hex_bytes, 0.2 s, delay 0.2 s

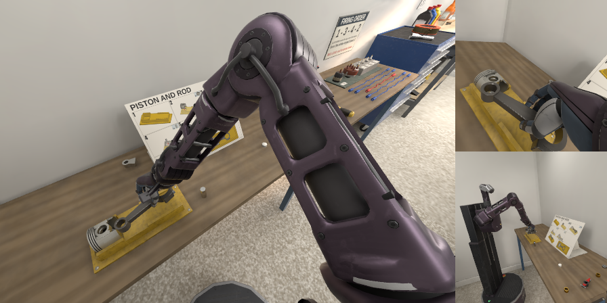R -225 451 236, -17 95 -25, -82 0 57, 20, tips 12 21 104, 20 53 105, 2 54 105, -8 29 54, -16 30 49. Base. Camera 569, 0 72 69, 100 0 0

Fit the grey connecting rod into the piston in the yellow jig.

7BA8288DC7B380A8F9F0F800800800800800800800800800800800800800800800800800800
